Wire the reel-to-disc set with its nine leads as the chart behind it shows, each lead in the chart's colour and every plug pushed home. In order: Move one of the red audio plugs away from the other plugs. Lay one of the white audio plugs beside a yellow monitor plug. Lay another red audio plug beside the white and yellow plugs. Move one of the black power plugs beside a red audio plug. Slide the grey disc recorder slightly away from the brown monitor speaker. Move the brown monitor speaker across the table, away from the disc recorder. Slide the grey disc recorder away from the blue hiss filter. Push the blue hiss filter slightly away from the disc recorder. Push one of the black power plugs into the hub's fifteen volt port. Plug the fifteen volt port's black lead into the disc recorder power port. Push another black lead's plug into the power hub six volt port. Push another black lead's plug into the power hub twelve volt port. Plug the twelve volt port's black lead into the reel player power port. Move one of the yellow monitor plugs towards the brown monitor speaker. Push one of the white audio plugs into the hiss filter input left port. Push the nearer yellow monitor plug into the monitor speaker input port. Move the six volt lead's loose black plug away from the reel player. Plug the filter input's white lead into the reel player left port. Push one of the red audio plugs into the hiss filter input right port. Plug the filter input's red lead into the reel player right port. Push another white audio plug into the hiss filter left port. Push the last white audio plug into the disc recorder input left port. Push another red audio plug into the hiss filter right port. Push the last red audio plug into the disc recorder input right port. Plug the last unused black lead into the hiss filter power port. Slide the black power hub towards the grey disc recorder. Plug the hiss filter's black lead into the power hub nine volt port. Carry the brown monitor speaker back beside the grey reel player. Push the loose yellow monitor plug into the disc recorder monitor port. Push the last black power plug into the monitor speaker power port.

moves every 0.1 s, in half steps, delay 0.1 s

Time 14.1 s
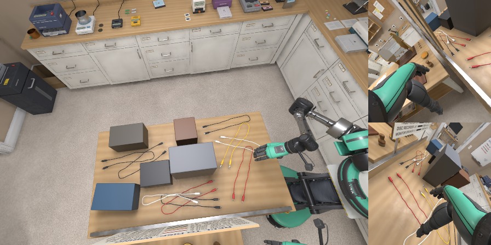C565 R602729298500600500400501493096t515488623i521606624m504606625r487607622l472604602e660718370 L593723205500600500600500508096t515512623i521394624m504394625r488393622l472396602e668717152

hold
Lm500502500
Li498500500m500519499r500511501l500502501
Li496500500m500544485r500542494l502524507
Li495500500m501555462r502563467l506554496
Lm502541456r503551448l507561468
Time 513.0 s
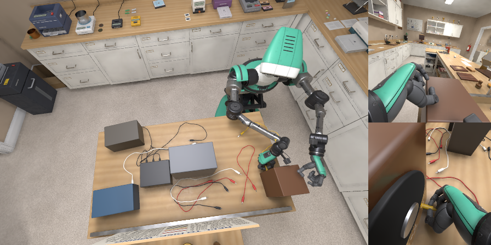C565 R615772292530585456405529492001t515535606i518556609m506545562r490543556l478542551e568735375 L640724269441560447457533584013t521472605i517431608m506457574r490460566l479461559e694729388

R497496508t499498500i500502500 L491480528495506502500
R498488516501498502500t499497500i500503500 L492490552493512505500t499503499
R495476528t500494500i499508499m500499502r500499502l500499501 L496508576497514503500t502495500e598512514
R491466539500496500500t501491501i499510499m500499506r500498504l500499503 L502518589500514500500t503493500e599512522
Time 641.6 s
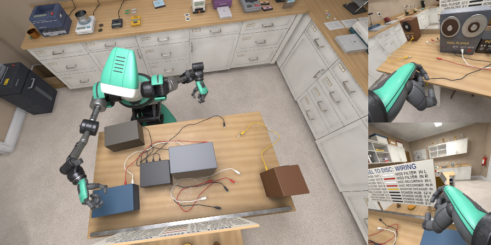C565 R402703249578560481503466406017t517524607i517569608m507543574r490540566l479539559e341729348 L511742402464588468434500575015t517474606i517432608m506457574r490460566l479461560e497771480

B499506500
B499505500
B499504500
hold
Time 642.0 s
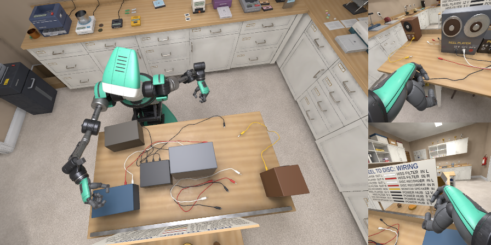C565 R404703249578560481503466406017t517524607i517569608m507543574r490540566l479539559e344729349 L513742402464588468434500575015t517474606i517432608m506457574r490460566l479461560e499771480

B500502500
hold
hold
hold
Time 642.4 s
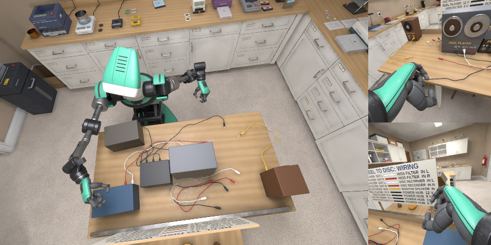C565 R405703249578560481503466406017t517524607i517569608m507543574r490540566l479539559e345729349 L513742402464588468434500575015t517474606i517432608m506457574r490460566l479461560e500771480

hold
B499501500
B499502500
B499502500
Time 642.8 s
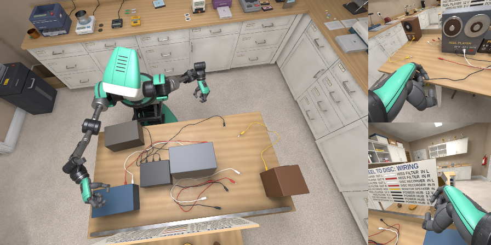C565 R405703250578560481503466406017t517524607i517569608m507543574r490540566l479539560e345729349 L513742403464588468434500575015t517474606i517432608m506457574r490460566l479461560e500771481

B500502500
B500503500
B500503500
B499504500
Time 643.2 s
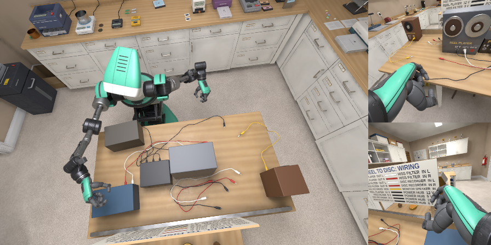C565 R406703250578560481503466406017t517524607i517569608m507543574r490540566l479539559e346729350 L515742403464588468434500575015t517474606i517432608m506457574r490460566l479461560e501771481

B499504500
B499504500
B499504500
B499504500
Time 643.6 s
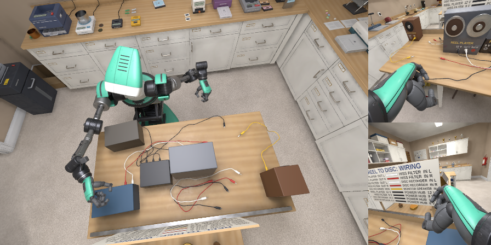C565 R408703251578560481503466406017t517524607i517569608m507543574r490540566l479539559e347729350 L516742404464588468434500575015t517474606i517432608m506457574r490460566l479461560e503771481

B499504500
B499505500
B499506500
B499505500
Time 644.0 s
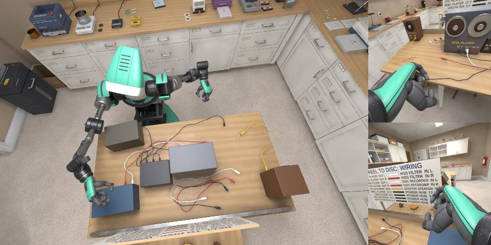C565 R409703251578560481503466406017t517524607i517569608m507543574r490540566l479539559e349729351 L518742404464588468434500575015t517474606i517432608m506457574r490460566l479461560e505771482

B499505500
B499505500
R503500501 B501493500
B503485500
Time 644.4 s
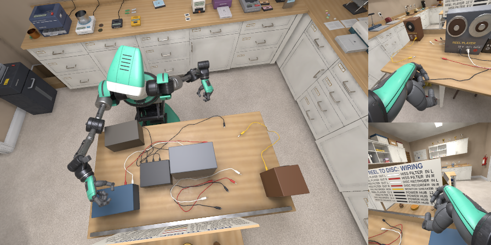C565 R410703251578559481503466406017t517524607i517569608m507543574r490540566l479539560e351729352 L519742404464588468434500575015t517474606i517432608m506457574r490460566l479461560e507771483

R496498500
hold
hold
hold
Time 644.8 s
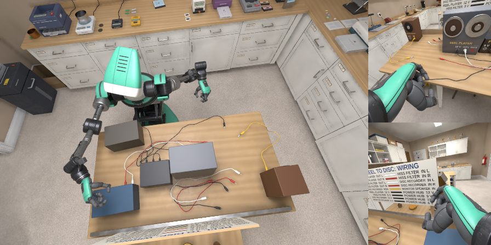C565 R406703250578559481503466406017t517524607i517569608m507543574r490540566l479539560e347729350 L516742403464588468434500575015t517474606i517432608m506457574r490460566l479461560e503771481

hold
hold
hold
hold
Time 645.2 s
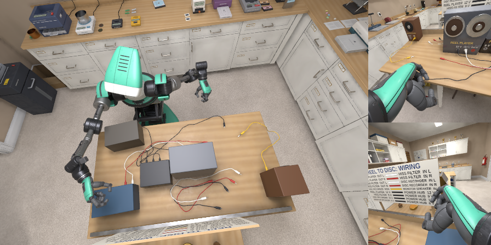C565 R407703250578560481503466406017t517524607i517569608m507543574r490540566l479539560e347729350 L516742403464588468434500575015t517474606i517432608m506457574r490460566l479461560e503771481

hold
hold
hold
hold
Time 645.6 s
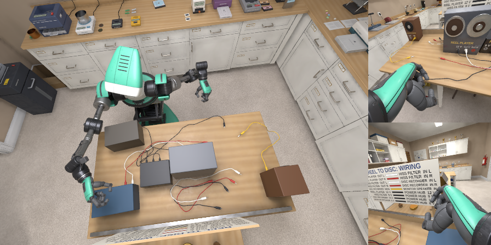C565 R407703250578560481503466406017t517524607i517569608m507543574r490540566l479539560e347729350 L516742403464588468434500575015t517474606i517432608m506457574r490460566l479461560e503771481

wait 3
R498498501
R493488505
R486468513496502500500
R477444523493502499500
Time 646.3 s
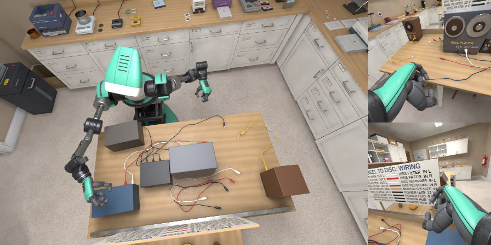C565 R407702251578560481503466406017t517524607i517569608m507543574r490540566l479539560e347729350 L516742403464588468434500575015t517474606i517432608m506457574r490460566l479461560e503771481

R470426535490502498500e464486503
R464412548490502498500e450478506
R463408564489502500500e440474509
R465412579491500504500e438474514
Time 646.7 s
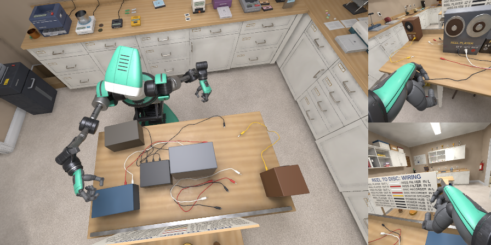C565 R401688257578557476501460408017t517524607i517569608m507543574r490540566l479539560e340726351 L516742403464588468434500575015t517474606i517432608m506457574r490460566l479461560e503770482

R468418591492500506500e433474521
R471438602495500509500e427474523
R476460609500500509500e419476533
R478492608506502513500e418478538
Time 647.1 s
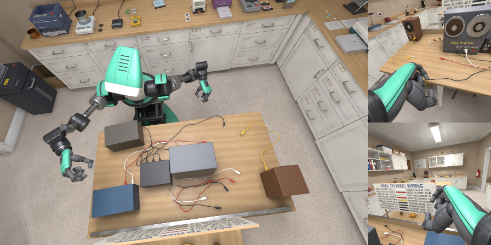C565 R394672275576559472502455411017t517524607i517569608m507543574r490540566l479539560e326721355 L516742403464588468434500575015t517474606i517432608m506457574r490460566l479461560e503771481

R479520605511504515500e417480545
R479550601516506517500e419488549
R478572595521508517500e422496552
R472590586525508517500e427500554
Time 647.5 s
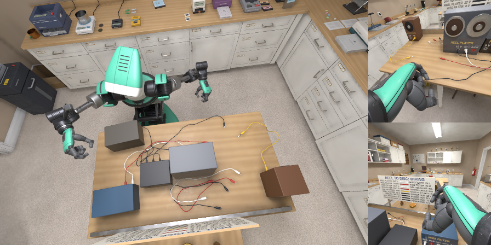C565 R389678300567569473502462407017t517524607i517569608m507543574r490540566l479539560e304718366 L516742403464588468434500575015t517474606i517432608m506457574r490460566l479461560e503771481

R469604579529510516500e431504557
R467608574530512513500e439506555
R467608569530512513500e448510551
R466602563529512511500e457514545
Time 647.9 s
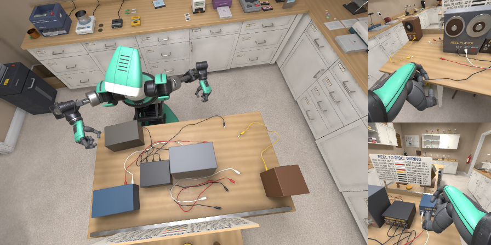C565 R383698314560578481497478402017t517524607i517569608m507543574r490540566l479539560e293719375 L516742403464588468434500575015t517474606i517432608m506457574r490460566l479461560e503771481

R469592555526512510500e465514539
R475576548523510507500e471512534
R480560539518508505500e479510527
R486544528513504505500e486506519
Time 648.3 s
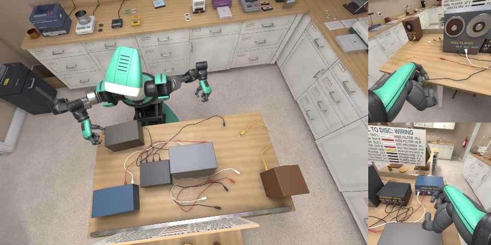C565 R376717327553584490489496401017t517524607i517569608m507543574r490540566l479539560e285722384 L516742403464588468434500575015t517474606i517432608m506457574r490460566l479461560e503771481

R492526517508502503500
hold
hold
hold
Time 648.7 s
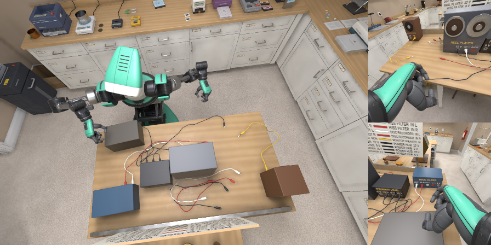C565 R374724331552585494487501401017t517524607i517569608m507543574r490540566l479539560e282723387 L516742403464588468434500575015t517474606i517432608m506457574r490460566l479461560e503771481

hold
B500501500
B499505500
B498511500
B496517500
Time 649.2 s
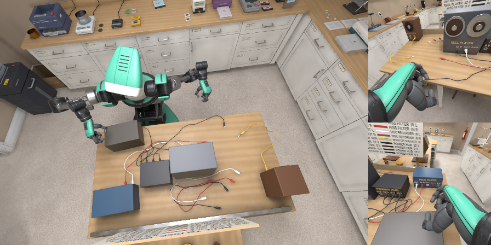C565 R375724331552585494487502401017t517524607i517569608m507543574r490540566l479539560e283723387 L516742404464588468434500575015t517474606i517432608m506457574r490460566l479461560e504771482

B495523500
B494528500
B493534500
B492539500
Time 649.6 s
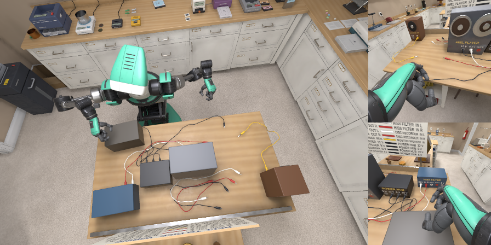C565 R384724334552586494487501401017t517524607i517569608m507543574r490540566l479539560e292723390 L525742407464588468434500575015t517474606i517432608m506457574r490460566l479461560e513771484

B491543500
B490546500
B489550500
B489554500
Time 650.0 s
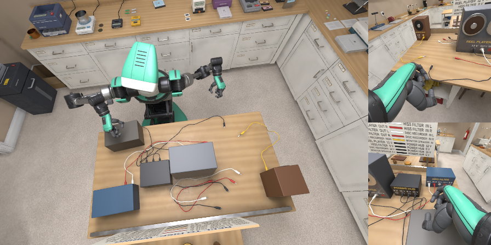C565 R403724340552586494487502401017t517524607i517569608m507543574r490540566l479539560e314723397 L545742413464588468434500575015t517474606i517432608m506457574r490460566l479461560e535771492

B489556500
B488557500
B487558500
B487559500
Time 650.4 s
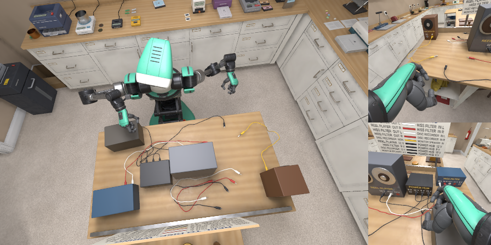C565 R423724347551586494487502401017t517524607i517569608m507543574r490540566l479539560e331723403 L565742419464588468434500575015t517474606i517432608m506457574r490460566l479461560e552771497

B488559500
B488558500
B488557500
B489555500
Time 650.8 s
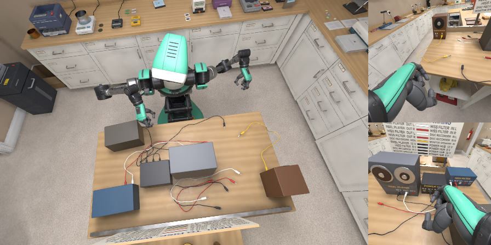C565 R447724355551586494487501401017t517524607i517569608m507543574r490540566l479539560e355723411 L589742427464588468434500575015t517474606i517432608m506457574r490460566l479461560e576771505

B489552500
B490548500
B491545500
B492541500
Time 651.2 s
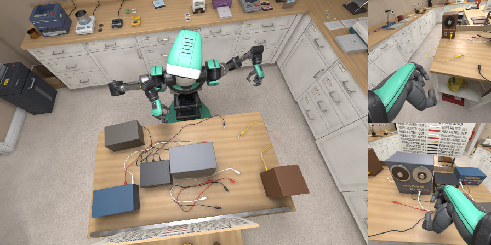C565 R469724362551586494487501401017t517524607i517569608m507543574r490540566l479539560e377723418 L610742434464588468434500575015t517474606i517432608m506457574r490460566l479461560e597771512

B492536500
B493530500
B494525500
B496520500
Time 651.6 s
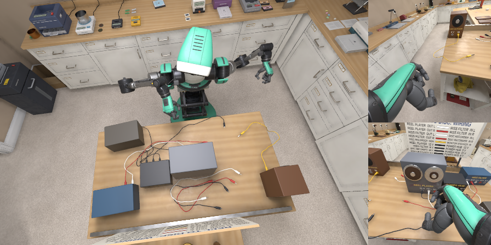C565 R484724367551586494487501401017t517524607i517569608m507543574r490540566l479539560e392723423 L626742439464587468434500575015t517474606i517432608m506457574r490460566l479461560e612771517

B497514500
B499508500
hold
hold
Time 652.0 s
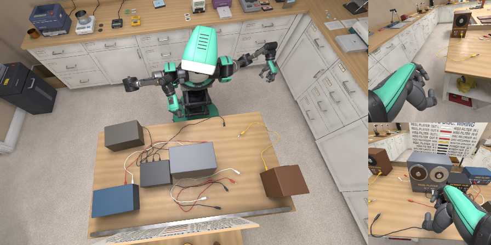C565 R490724369551586494487501401017t517524607i517569608m507543574r490540566l479539560e398723425 L632742441464587468434500575015t517474606i517432608m506457574r490460566l479461560e618771519

hold
hold
hold
R509514492t500501500i500499500
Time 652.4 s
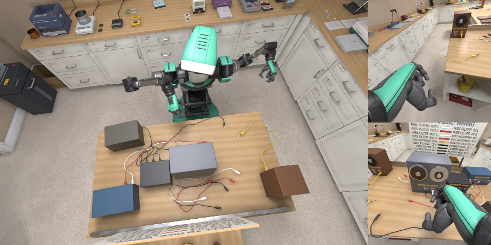C565 R489724369551586494487501401017t517524607i517569608m507543574r490540566l479539560e398723425 L631742441464588468434500575015t517474606i517432608m506457574r490460566l479461560e618771519

R517530479t501506498i501495498m500500498r500500498l500500499
R531552462500498500500t500502499i500498499m500501500r499500500l501500500
R544568450500496500500t501506498i501495498m500500498r500500498l500500498
R550580445t500499501i500501501m500500501r500500501l500500501
